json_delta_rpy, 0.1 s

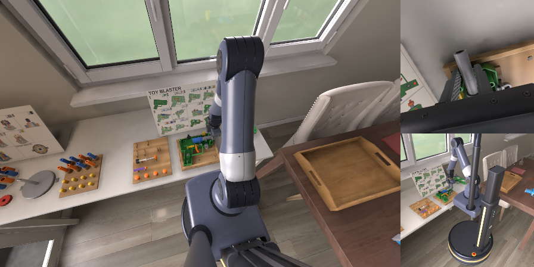R 414 -37 795, 0 1 -100, -100 -1 0, 28. Base. Head -13 58. Camera 8 138 1519, 52 -12 -85, -23 -97 0

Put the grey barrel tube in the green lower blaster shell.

{"arm": {"position": {"x": -1.3, "y": 6.5, "z": 9.6}, "grip": 0.28}}
